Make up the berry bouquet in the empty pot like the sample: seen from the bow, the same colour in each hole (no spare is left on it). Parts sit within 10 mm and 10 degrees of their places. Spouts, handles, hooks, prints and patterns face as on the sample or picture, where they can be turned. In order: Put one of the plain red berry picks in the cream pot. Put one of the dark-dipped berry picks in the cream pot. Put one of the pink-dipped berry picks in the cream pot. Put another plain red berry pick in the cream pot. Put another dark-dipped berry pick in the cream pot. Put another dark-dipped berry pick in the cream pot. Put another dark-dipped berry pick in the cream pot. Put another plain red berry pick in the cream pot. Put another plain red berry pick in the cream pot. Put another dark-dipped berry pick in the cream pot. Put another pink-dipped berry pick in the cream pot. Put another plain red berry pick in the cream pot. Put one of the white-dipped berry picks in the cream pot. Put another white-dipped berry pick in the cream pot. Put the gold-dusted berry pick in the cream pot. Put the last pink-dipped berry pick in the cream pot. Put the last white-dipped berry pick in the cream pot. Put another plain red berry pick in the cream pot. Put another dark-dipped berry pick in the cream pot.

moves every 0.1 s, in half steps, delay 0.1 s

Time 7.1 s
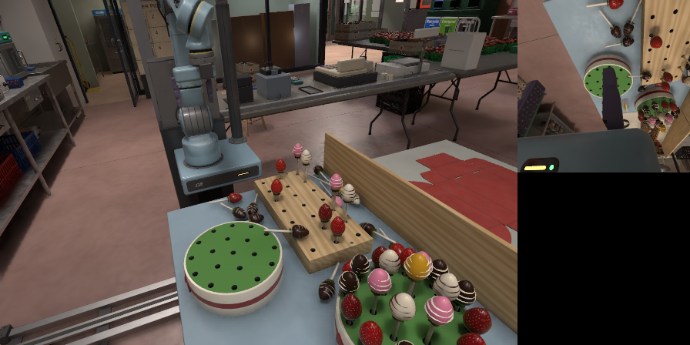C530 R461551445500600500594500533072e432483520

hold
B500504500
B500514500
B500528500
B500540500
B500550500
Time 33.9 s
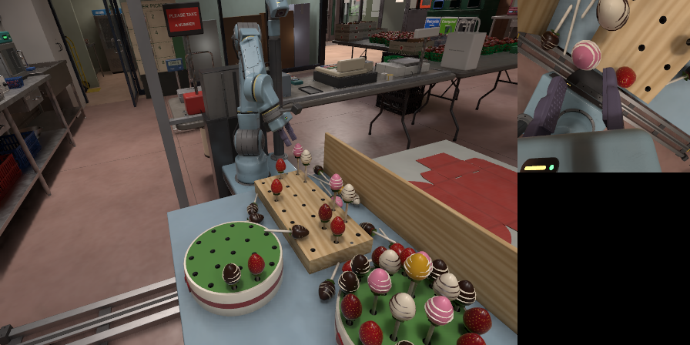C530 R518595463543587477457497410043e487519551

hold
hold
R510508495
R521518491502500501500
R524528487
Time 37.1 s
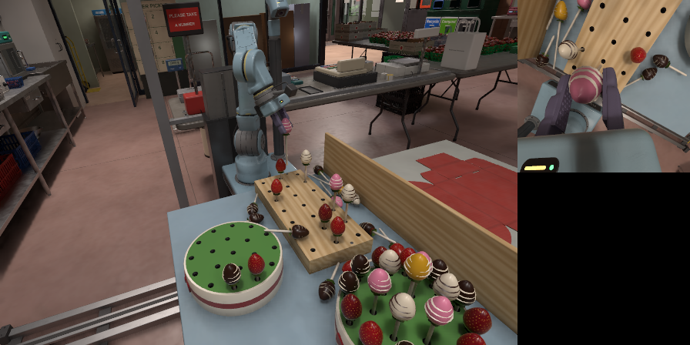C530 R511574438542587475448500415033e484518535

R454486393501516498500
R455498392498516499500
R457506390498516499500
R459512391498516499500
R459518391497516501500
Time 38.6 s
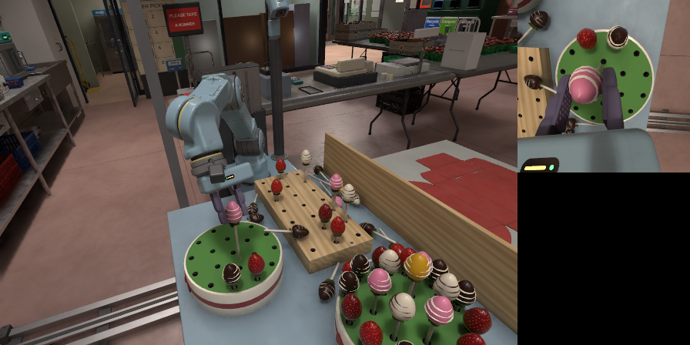C530 R477587357524587457415497447033e471549461

hold
hold
hold
hold
R503504499
R503508499502500501500e493506495
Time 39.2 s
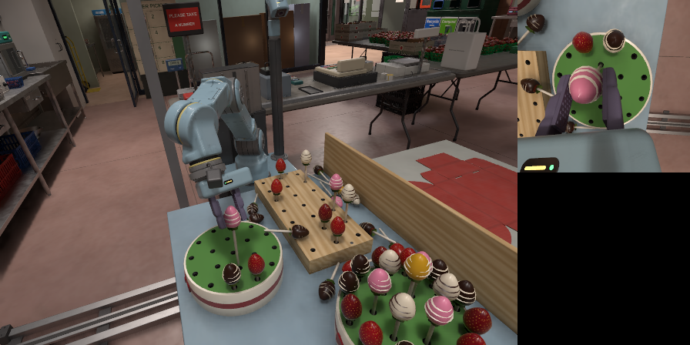C530 R476588356524586456415497448033e471550460

R503516499
R500522500
R502526501
R500530500
R498534499
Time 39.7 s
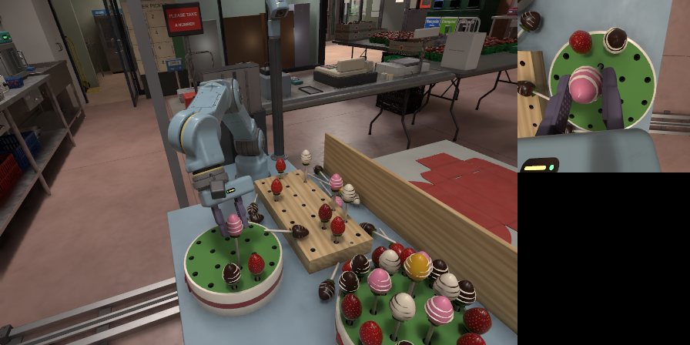C530 R477593356524587457415497447033e470551460

R500536500
R500532500
R500522500
R500512500
R500504500
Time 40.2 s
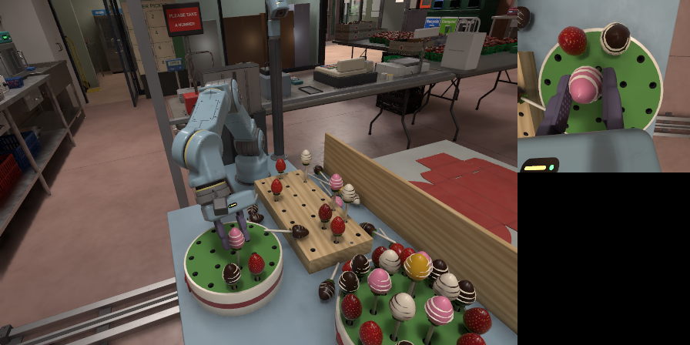C530 R477601356524587457415497447033e469551460

hold
hold
R500500500500500500513
hold
hold
hold
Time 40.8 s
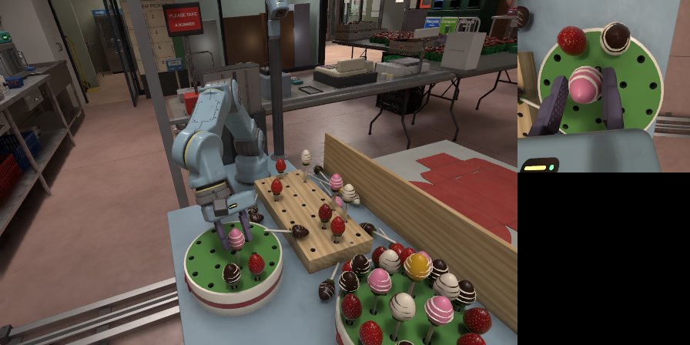C530 R477601356524587457415497447045e469551460

hold
hold
hold
R494488500
R489474502
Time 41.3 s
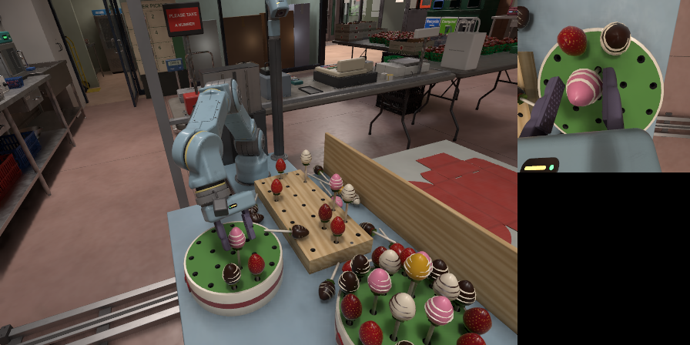C530 R477601356524587457415497447046e469551460

R491456507
R501446515502498501500
R520446522505492504500
R539452527508488507507
R564472528509486510500
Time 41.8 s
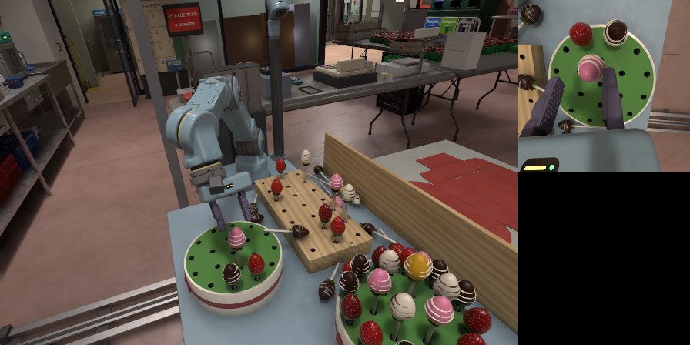C530 R477590359524588459416497445046e470549462

R581494530509486510500
R594514528510486508500
R597526527508488507500
R601536527508488507500
R600538529507488505500e539498504
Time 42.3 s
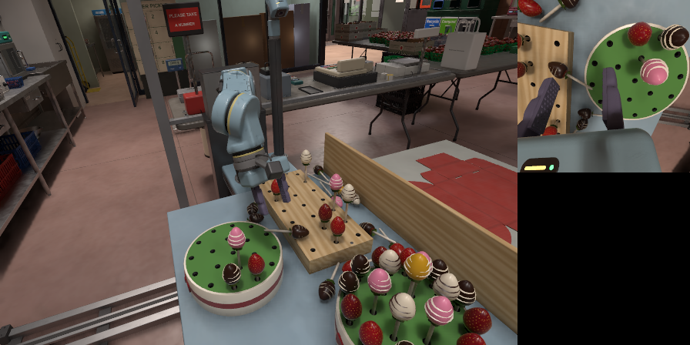C530 R499589366521593469425496435053e482546464

R598540528507488505500e538502501
R595538531509488505500
R585536529509488505500
R568534525507490505500
R547530517504492501500
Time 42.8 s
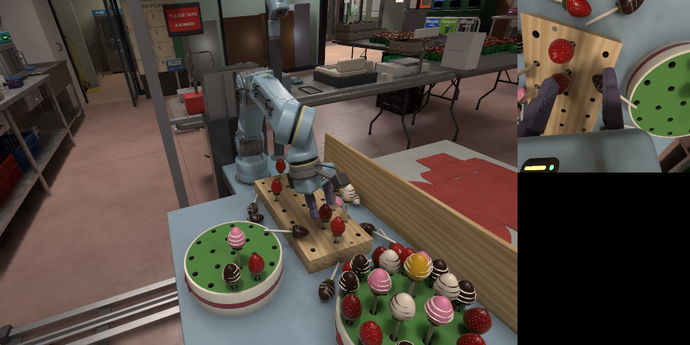C530 R525599374519596478433497426053e494547465

R526524510502496501500
R509512503
hold
R500498500
R500500500
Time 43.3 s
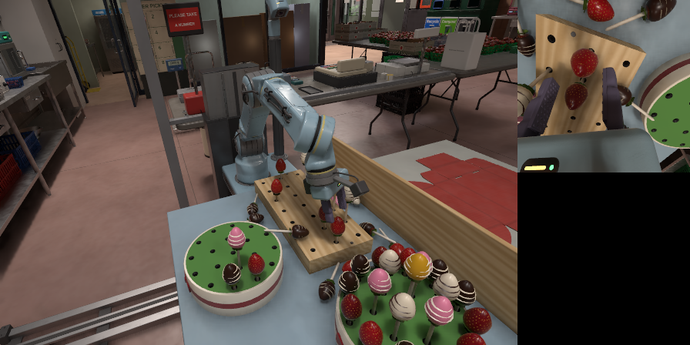C530 R533605377519596481435498424053e497548464

R500502500
R501512498
R503524497502500501500
R506536496
R506542496
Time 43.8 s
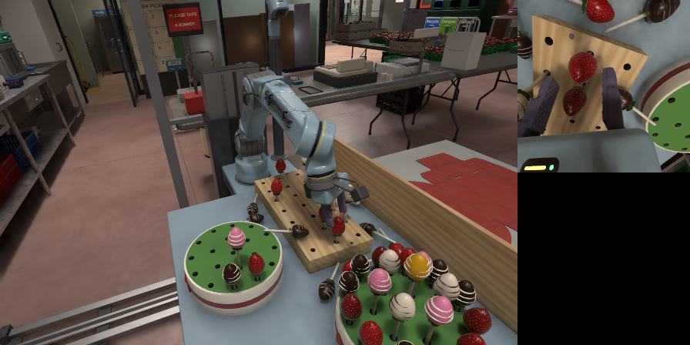C530 R533608376519597482436498424053e498549463

R505536498
R504522500
R505512504
R504508506
hold
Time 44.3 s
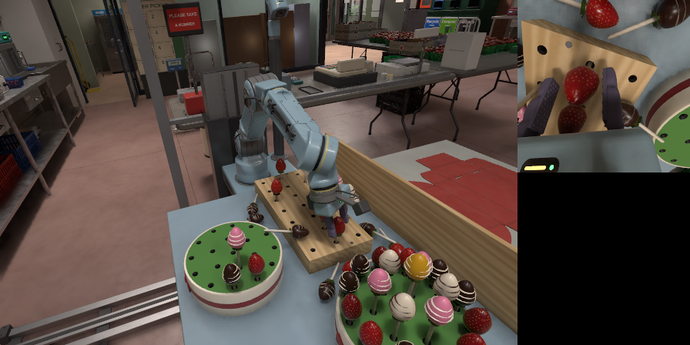C530 R535616376519597482436498424053e499550462

R502500501
R500500500501500498479
R500500500
hold
hold
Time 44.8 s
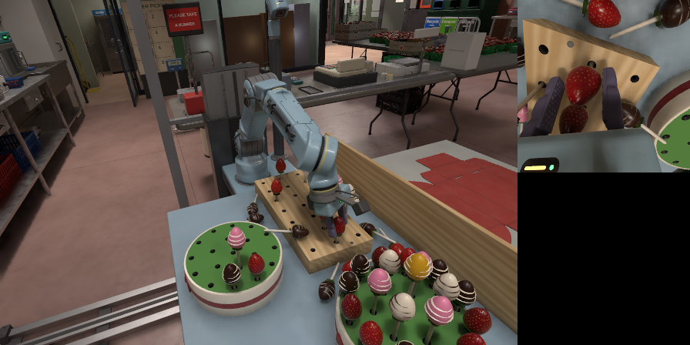C530 R535616377519596482435499424040e499550462

hold
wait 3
R500496500
R500490500
R500480500
R500472500
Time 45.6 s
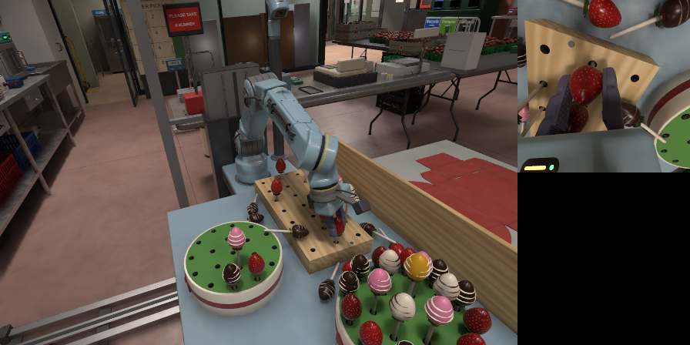C530 R535615377519596482435499424033e499550462

R500458500
R498446499
R490448498499506502500
R479456494499516502500
R459460485499530502500
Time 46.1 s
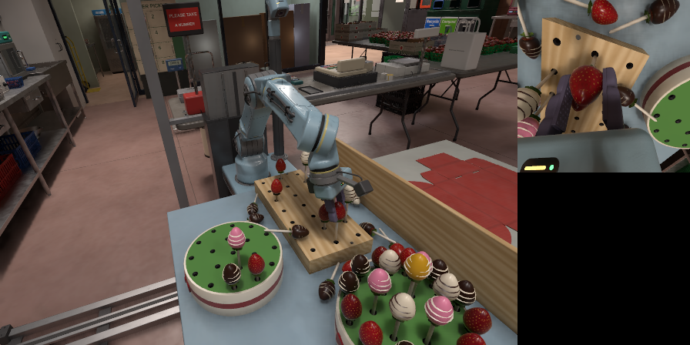C530 R534603376519597482434498425033e499548464

R439462475499540504500
R422468469497546503500e481502493
R413478464497548501500e476508485
R403490458500548500500
R407500457501542498500
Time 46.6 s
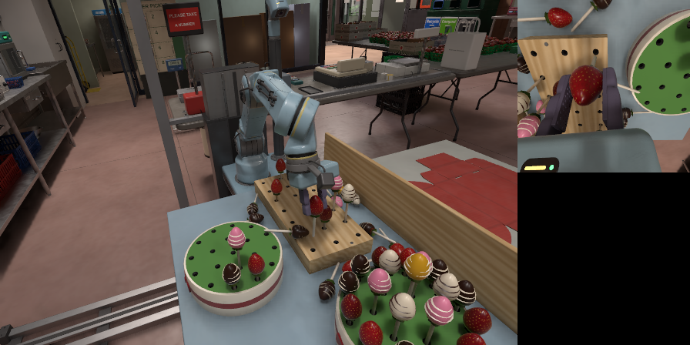C530 R516594369508597475411496455033e496549463

R412508461499536497500
R424514468498530499500
R449520477500520500500
R471522487500510500500
R487512495499504502500
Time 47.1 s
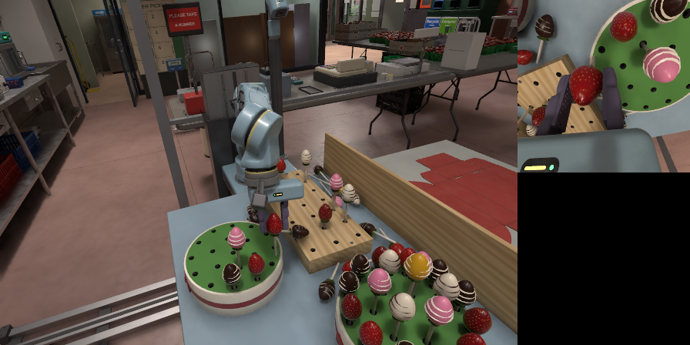C530 R495596360501597474401497485033e490556455

hold
hold
hold
R502504501498500499500
R504508501
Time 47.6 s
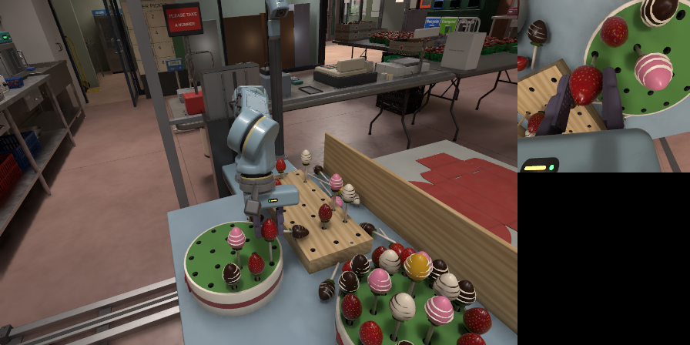C530 R493598360500596473401496486033e489556455

R502512501
R500518500
R500524500
R500528500
R500534500
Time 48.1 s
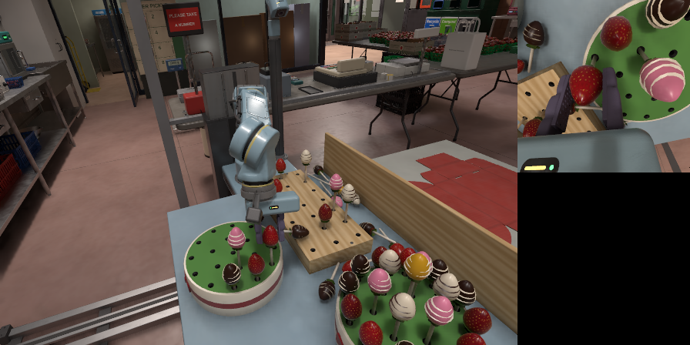C530 R493603360500596473401497486033e489555456

R500538500
R500532500
R500522500
R500510500
hold
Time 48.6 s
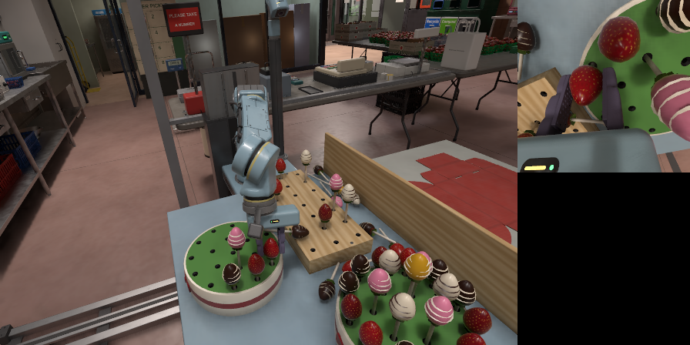C530 R493611360500596473401497486033e490555456

R500500500
hold
R500500500500500500514
hold
hold
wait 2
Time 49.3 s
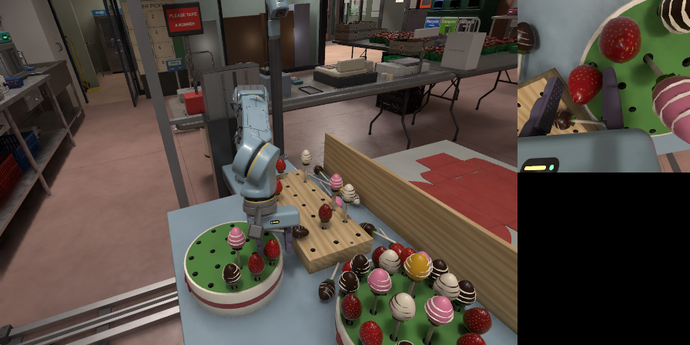C530 R493611360500596473401497486047e490555456

hold
R493486502
R490470503500498500500
R492458510501492503500
R498456516505484508500
R502454524510472514500
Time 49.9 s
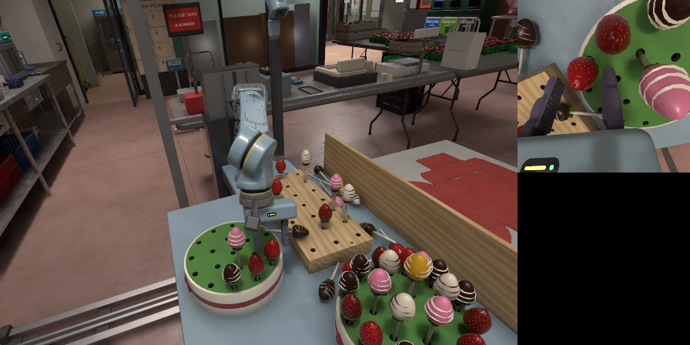C530 R492606361500596473401496484047e489554457

R509458529515462518505
R521464535520456520500
R533474538522454521500
R539490532521454518500
R542504526522452517500
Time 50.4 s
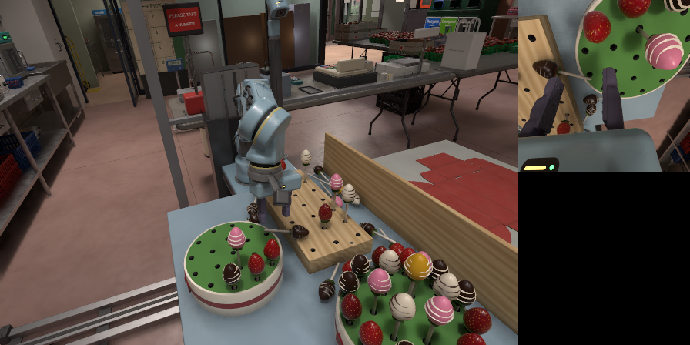C530 R496595369492599486415486449047e493554458

R544516520520450516500
R542520518515448516500
R541526515513448516500
R538530514516450514500
R537534516516450514500e519506501
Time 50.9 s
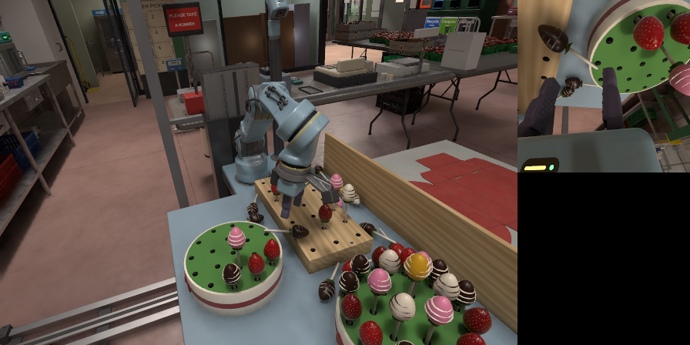C530 R507599375480598496452486413052e501556457

R534534519514452514500
R525534518514456514500
R522534515515464512500
R514532509510476508500
R505526508507486505500
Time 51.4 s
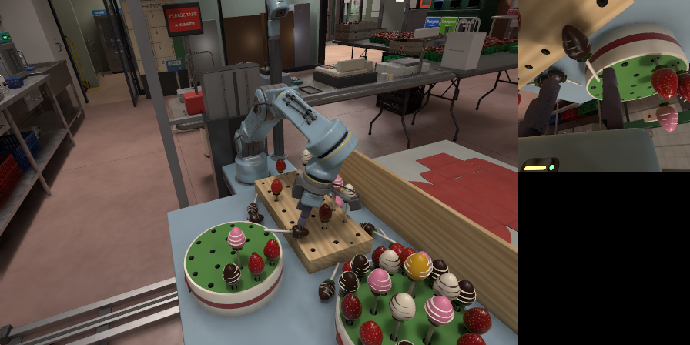C530 R516608379469595499495497400052e506557458

R500514504
R502506501
hold
hold
R496512500500502494500
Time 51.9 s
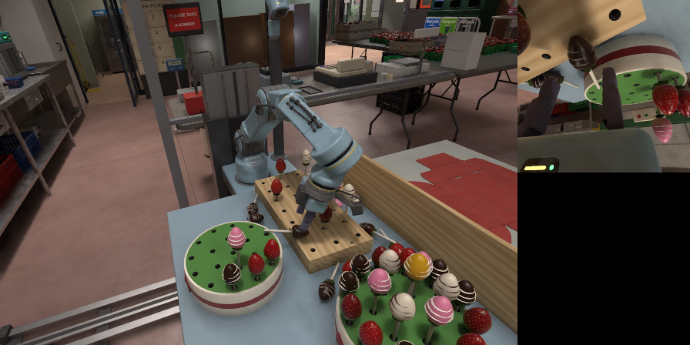C530 R517612380467594500501500400052e507557458

R491522501499504485500
R489530502500506483500
R492536504500508483500
R493536502
R492526504
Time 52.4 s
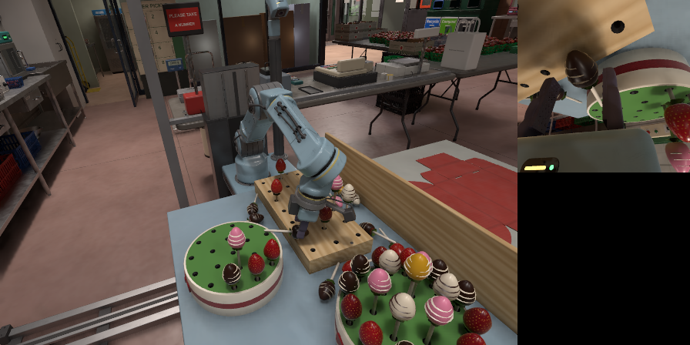C530 R515619381479598501496500400052e502556458

R497516509
R498508512
R499502508
hold
hold
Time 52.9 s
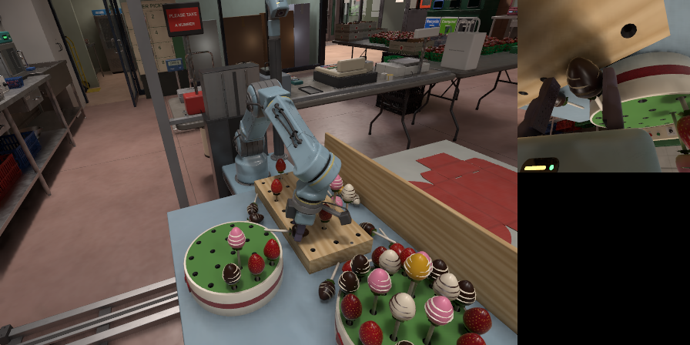C530 R514623383480598501496500400052e501554459

R500500500500500500480
hold
hold
hold
hold
hold
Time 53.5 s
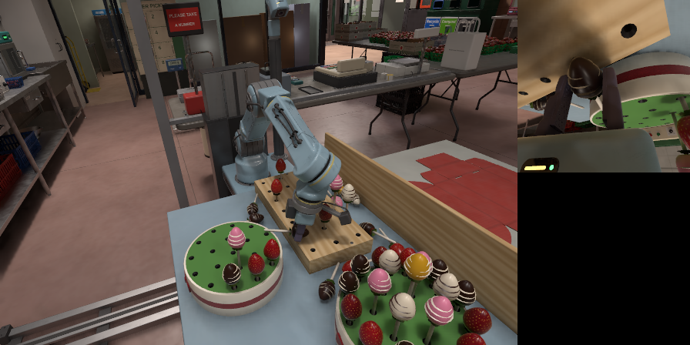C530 R514623383480598501496500400034e501554459

R500482500
R499462502500500496500
R495448502495504483500
R490448503494510470500
R486450503488514457500
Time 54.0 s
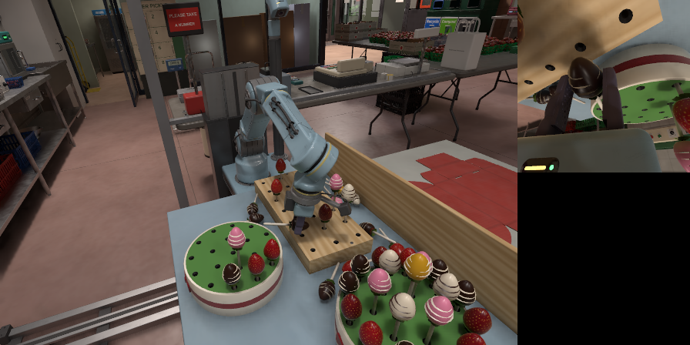C530 R514616383485599500495499400033e498551461

R485452501484516451500
R481452499479518447500
R482458496478518449500e424462544
R479460492476518449500
R478464490474518448500
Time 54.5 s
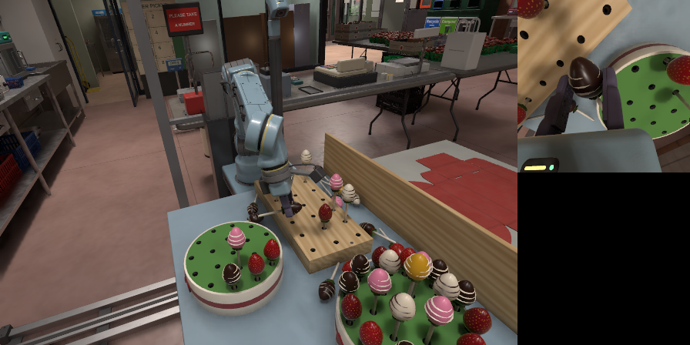C530 R509603383527595483476489403033e480540471

R478468485476518450500
R477472481476518449500
R476478474477518447500
R475484469479518447500
R476494466481520448500e404536490
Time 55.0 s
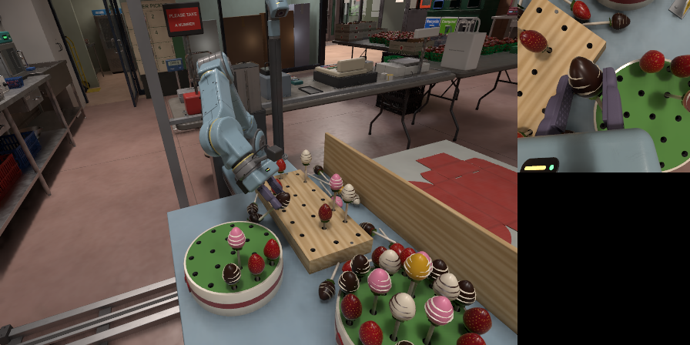C530 R503594378562565456453485413033e462536479

R480502467483522449500
R485506471484522456500
R489510479485520465500
R495514485488516474500
R493518489492512482500
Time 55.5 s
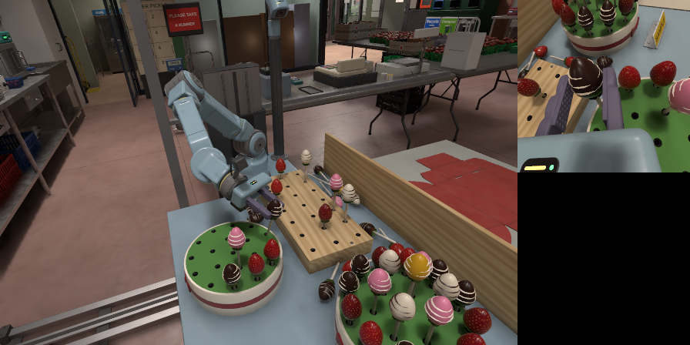C530 R498594370570527434432497426033e435550475

R499514497495506490500e445562486
Re474530495
R502500501
hold
hold
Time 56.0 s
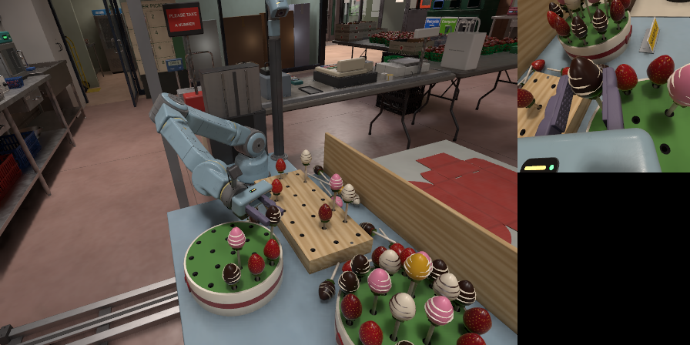C530 R497596369568518429428500431033e423563472

R500500500496500494500e489514496
R500500500488500485500e477532492
R498504499486500480500
R498506499490500486500
R498508499
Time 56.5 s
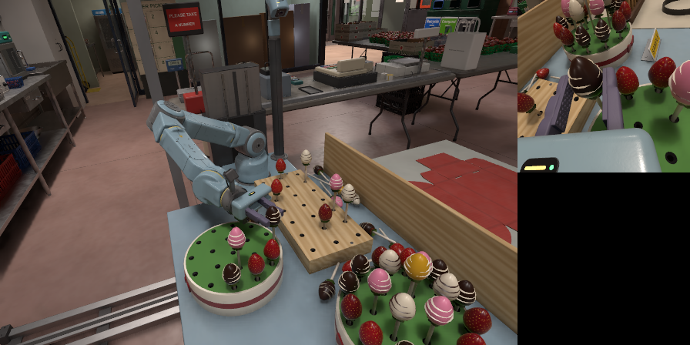C530 R497597369570506428428503430033e420568471

R500510500
R500512500
R500512500
R500512500
R500512500
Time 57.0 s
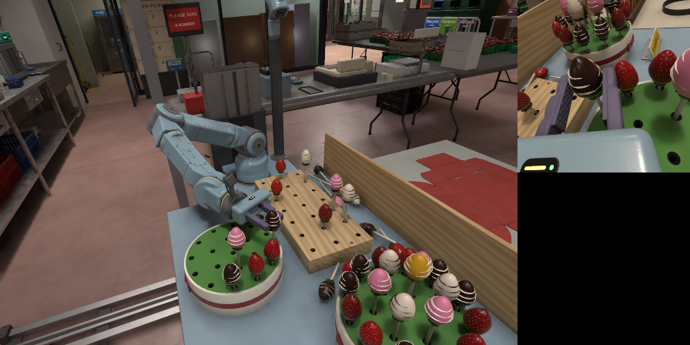C530 R497600369570504429428503430034e419570470

R500510500
R500510500
R500512500
R500512500
R500510500
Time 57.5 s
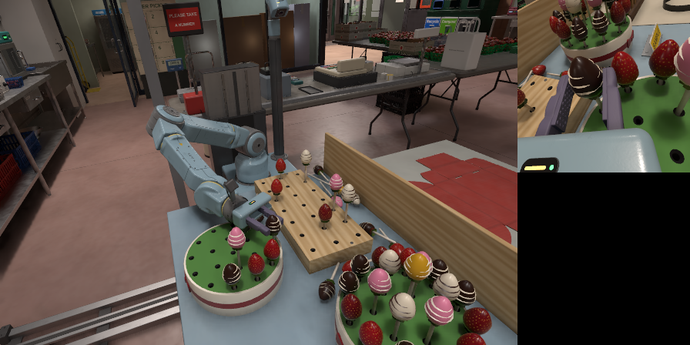C530 R497603369570504429428503430033e419571469

R500510500
R500512500
R500512500
R500512500
R500512500
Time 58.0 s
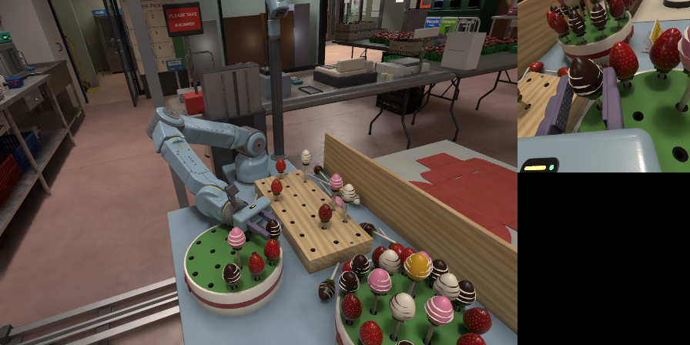C530 R497606369570504429428503430033e419573468

R500510500500502500500
R500510500
R500510500
R498508499
R500500500
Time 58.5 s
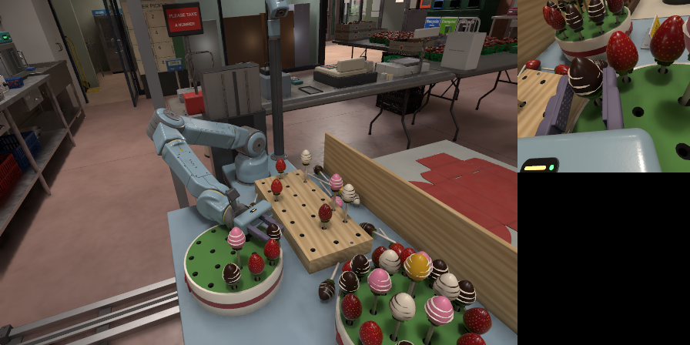C530 R497609369569504428428503431033e419573467

hold
hold
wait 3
R498500499500500500513
hold
hold
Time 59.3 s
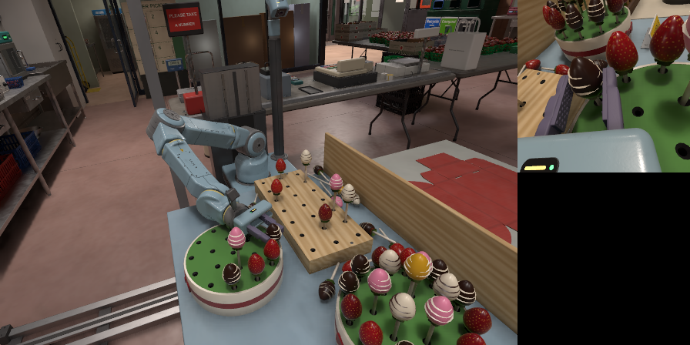C530 R497608369569504428428503431037e419573467

hold
hold
hold
hold
hold
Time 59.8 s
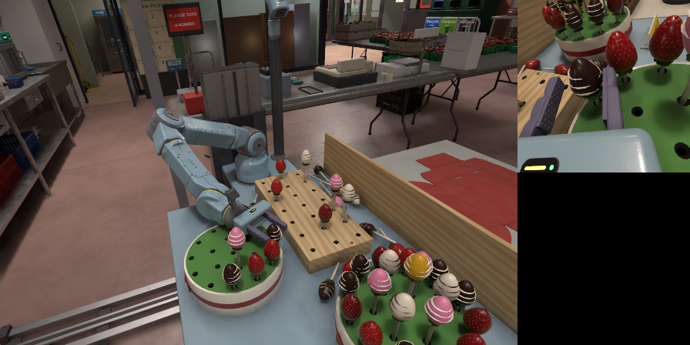C530 R497609369569505428428503431046e419573467

hold
R502500501
hold
hold
hold
hold
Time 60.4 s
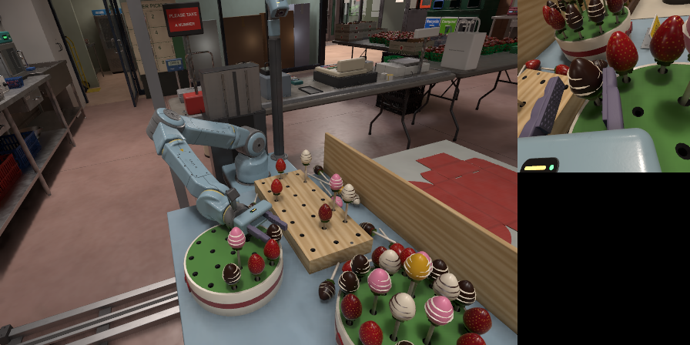C530 R497608369569504428428503431046e419573467

hold
Re515480499
Re534460500
R500500500e542454501
Re543456499
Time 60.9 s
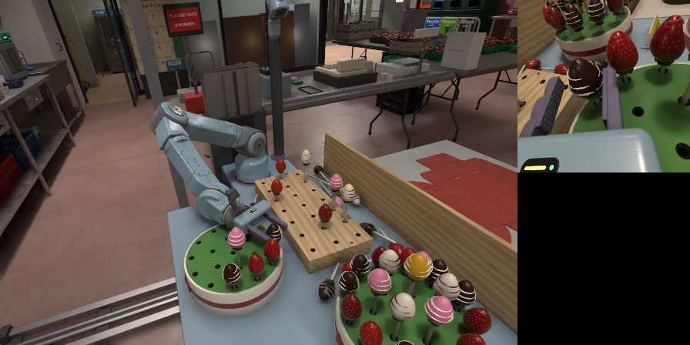C530 R497609369569505428428503431046e423569467

Re546458498
R500498500498500499500e546462498
R500498500e546466498
Re548470498
R500498500e550472497
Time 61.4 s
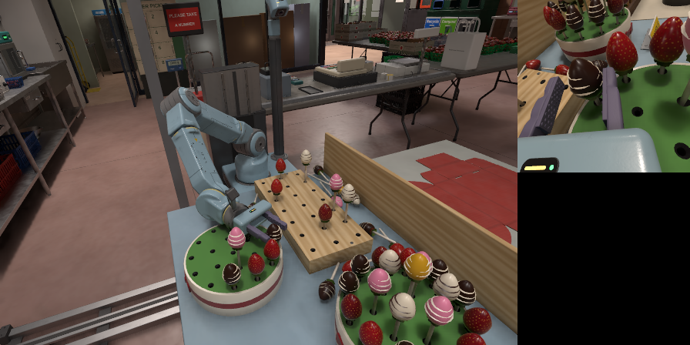C530 R497609369570504428428502430046e435558467

Re548474496
Re548476496
R500500500e549480495
Re548482496
Re546484496
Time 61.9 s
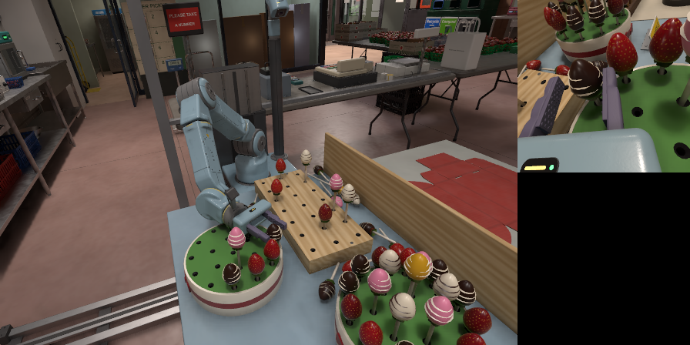C530 R497609369570504428428502430046e449551466

R500500500e547488494
R498498499e543490494
Re525494496
hold
hold
